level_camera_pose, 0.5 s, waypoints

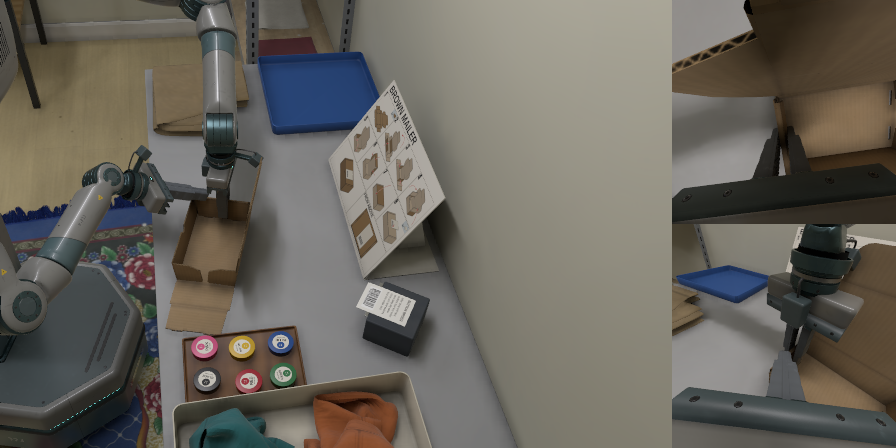R -218 1227 1177, 73 53 43, 50 0 -86, 0. L -168 1281 1180, 0 100 -1, -9 -1 -100, 14. Base. Camera 2092, 7 74 67, 100 -9 0
R445807544573553543550500414000 L458820545500600499491499400014 B500500500

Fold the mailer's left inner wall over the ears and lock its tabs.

R445805544572555542551499414000 L458820545500600500492500400008
